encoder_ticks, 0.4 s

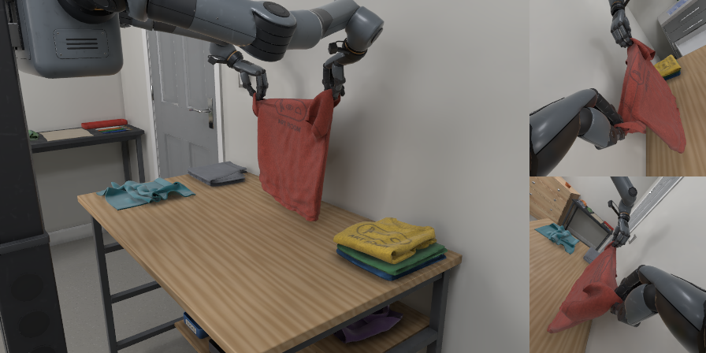R joints 57 38 -35 63 94 -69 -58, 710 -144 1193, 12 15 -98, 23 96 17, 0, tips 17 42 122, 25 59 124, 6 57 125, -13 51 121. L joints 70 59 -77 68 130 -41 -60, 712 234 1155, 17 -12 -98, -49 85 -18, 0, tips 15 -39 123, 24 -52 125, 6 -51 126, -13 -48 121. Torso joints 901. Base. Camera -201 -1061 1335, 56 78 -29, 81 -59 -2
2698,2483,1651,2769,3121,1263,1385,0,17,42,122,25,59,124,6,57,125,-13,51,121,2847,2718,1174,2816,3528,1583,1365,0,15,-39,123,24,-52,125,6,-51,126,-13,-48,121,901,0,0,2048

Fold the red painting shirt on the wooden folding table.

2687,2473,1637,2755,3162,1157,1264,0,23,76,102,23,36,114,6,44,118,-13,52,121,2832,2762,1132,2896,3551,1595,1353,0,23,-79,101,22,-28,112,6,-35,117,-13,-48,121,901,0,0,2048
